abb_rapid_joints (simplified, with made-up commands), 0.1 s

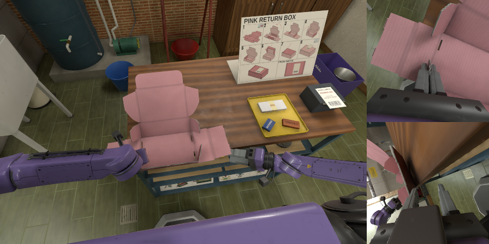R joints 18 87 105 115 25 -31 -55, 356 -243 818, 44 79 -42, -21 -37 -91, 45. L joints 70 49 77 134 6 99 73, 383 125 861, 40 3 -91, 18 -98 4, 7. Torso joints 787. Base. Head -9 57. Camera 119 -11 1490, 53 -8 -84, -15 -99 0
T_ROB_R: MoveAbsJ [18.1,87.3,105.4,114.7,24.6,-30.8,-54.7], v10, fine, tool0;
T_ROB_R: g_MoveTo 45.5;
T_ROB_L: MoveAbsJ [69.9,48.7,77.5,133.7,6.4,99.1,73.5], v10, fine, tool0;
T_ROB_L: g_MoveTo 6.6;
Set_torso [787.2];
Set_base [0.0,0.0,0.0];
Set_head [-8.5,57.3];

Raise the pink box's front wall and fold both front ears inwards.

T_ROB_R: MoveAbsJ [24.6,89.4,108.2,120.0,0.6,-34.1,-28.1], v300, fine, tool0;
T_ROB_R: g_MoveTo 45.7;
T_ROB_L: MoveAbsJ [69.9,48.6,77.5,133.6,6.6,99.2,73.4], v10, fine, tool0;
T_ROB_L: g_MoveTo 0.1;
